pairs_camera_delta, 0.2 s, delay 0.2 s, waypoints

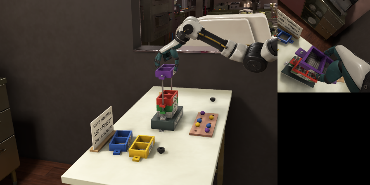R 137 -114 1464, 5 95 32, -95 -6 32, 67, tips 15 11 124, 23 94 127, 6 93 125, -11 43 56, -22 42 50. Base. Camera 1375, -5 -95 -31

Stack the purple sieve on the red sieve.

position x=+0 y=+5 z=+1 rotation rx=-0.1 ry=+0.1 rz=+0.1 grip=-14 thumb thumb_x=+1 thumb_y=+30 thumb_z=-6 index index_x=+0 index_y=-10 index_z=+1 middle middle_x=+0 middle_y=-21 middle_z=-3 ring ring_x=+1 ring_y=-1 ring_z=+0 little little_x=+1 little_y=-1 little_z=+0 | base forward=+0 left=+0 turn_left=+0.0
